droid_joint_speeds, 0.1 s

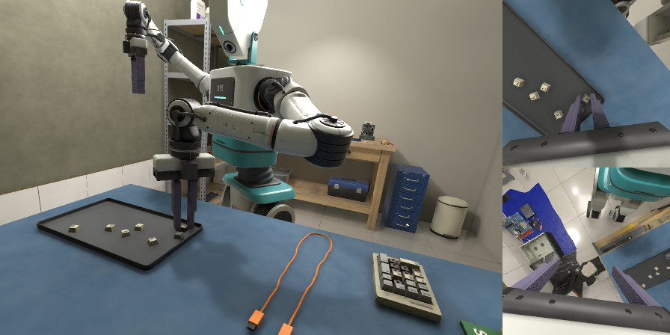R joints 134 40 -101 99 -54 102 -120, 395 -180 325, 0 0 -100, 0 100 0, 128. L joints 41 68 -45 121 75 -97 135, 370 323 22, 0 0 -100, -100 1 0, 20. Torso joints 374. Camera 536 881 316, -51 -83 -25, -86 51 8

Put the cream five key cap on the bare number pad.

[0.00, 0.00, 0.00, 0.00, 0.00, 0.00, 0.00, 0.00, 0.09, 0.01, 0.06, 0.03, 0.10, -0.11, 0.02, 1.00, 0.001]
